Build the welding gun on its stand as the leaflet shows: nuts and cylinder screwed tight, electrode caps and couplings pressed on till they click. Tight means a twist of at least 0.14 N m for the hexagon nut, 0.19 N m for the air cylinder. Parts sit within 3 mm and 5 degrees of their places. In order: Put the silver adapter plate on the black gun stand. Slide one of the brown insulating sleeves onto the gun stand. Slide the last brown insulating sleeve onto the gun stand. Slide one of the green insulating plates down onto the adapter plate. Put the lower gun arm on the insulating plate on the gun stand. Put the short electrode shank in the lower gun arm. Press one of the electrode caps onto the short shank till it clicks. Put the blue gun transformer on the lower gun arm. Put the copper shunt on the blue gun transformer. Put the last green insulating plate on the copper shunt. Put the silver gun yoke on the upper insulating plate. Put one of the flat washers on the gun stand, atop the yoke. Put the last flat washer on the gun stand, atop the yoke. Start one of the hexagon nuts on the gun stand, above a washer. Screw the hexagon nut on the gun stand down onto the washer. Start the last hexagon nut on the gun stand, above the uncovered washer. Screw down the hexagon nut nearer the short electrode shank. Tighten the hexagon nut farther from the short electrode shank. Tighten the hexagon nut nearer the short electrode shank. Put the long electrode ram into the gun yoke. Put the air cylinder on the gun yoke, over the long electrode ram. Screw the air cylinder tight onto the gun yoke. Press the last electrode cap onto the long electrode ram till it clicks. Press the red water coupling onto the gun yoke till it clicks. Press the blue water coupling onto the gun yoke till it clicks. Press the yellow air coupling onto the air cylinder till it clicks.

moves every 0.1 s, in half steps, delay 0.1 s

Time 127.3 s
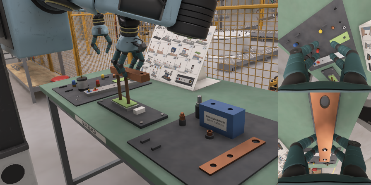C520 R490554472487598518419500442029t518478630i519523631m481523631r481478631e531506395 L452552583500600500600500509028t519522631i519478631m481478631r481522631e381485554

R500496493
R502494494
hold
R501492498
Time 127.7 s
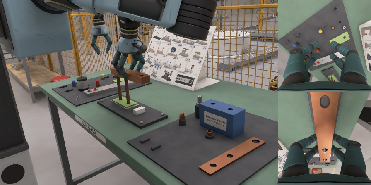C520 R490555472487598518419500442029t518478630i519523631m481523631r481478631e531506394 L452552583500600500600500509028t519522631i519478631m481478631r481522631e381485554

R500492500
R497492500
R496492499
R493492495
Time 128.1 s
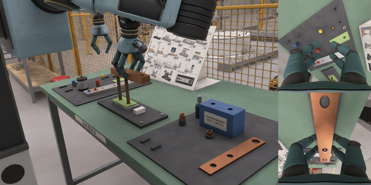C520 R490555473487598518419500442029t518478630i519523631m481523631r481478631e531507394 L452552583500600500600500509028t519522631i519478631m481478631r481522631e381485554

R496492492
R499490492t500523491m500461477
R501490491
R502490494
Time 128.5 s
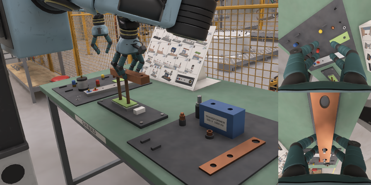C520 R489555472487598518419500442029t518478630i519523631m481523631r481478631e531507394 L452552583500600500600500509028t519522631i519478631m481478631r481522631e381485554

R502494497
R500498500
hold
hold
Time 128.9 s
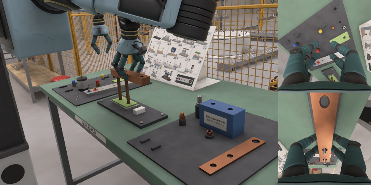C520 R490556472487598518419500442029t518478630i519523631m481523631r481478631e531507394 L452552583500600500600500509028t519522631i519478631m481478631r481522631e381485554

hold
R499490494
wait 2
R498502496
R498518496500502500500
R498538496
